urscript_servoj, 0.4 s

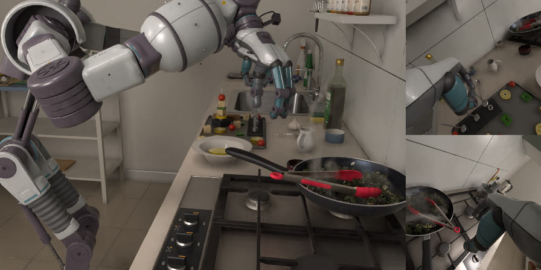R joints 75 74 -31 102 43 -115 80, 627 -655 269, -3 -1 -100, 25 -97 1, 76, tips 21 10 153, 30 106 155, 5 106 155. L joints 98 30 -71 100 56 -69 41, 780 -59 180, 5 -9 -99, -87 48 -9, 0, tips 24 -47 133, 28 -66 135, 9 -55 79. Torso joints 490. Base. Camera 355 -1470 480, 14 94 -32, 99 -15 0
servoj([1.3070, 1.2859, -0.5496, 1.7838, 0.7567, -2.0101, 1.3893]) # right
rq_move(92) # right
set_thumb([0.021, 0.010, 0.153]) # right
set_index([0.030, 0.106, 0.155]) # right
set_middle([0.005, 0.106, 0.155]) # right
servoj([1.7077, 0.5160, -1.2333, 1.7449, 0.9790, -1.2049, 0.7090]) # left
rq_move(255) # left
set_thumb([0.024, -0.047, 0.133]) # left
set_index([0.028, -0.066, 0.135]) # left
set_middle([0.009, -0.055, 0.079]) # left
set_torso([0.490])
set_base([0.000, 0.000, 0.0000])

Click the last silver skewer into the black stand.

rq_move(91) # right
set_thumb([0.022, 0.010, 0.153]) # right
set_index([0.030, 0.107, 0.155]) # right
servoj([1.6795, 0.5181, -1.2413, 1.7424, 0.9534, -1.1834, 0.7087]) # left
rq_move(254) # left
set_thumb([0.025, -0.050, 0.131]) # left
set_index([0.028, -0.063, 0.133]) # left
set_base([0.000, 0.000, 0.0001])
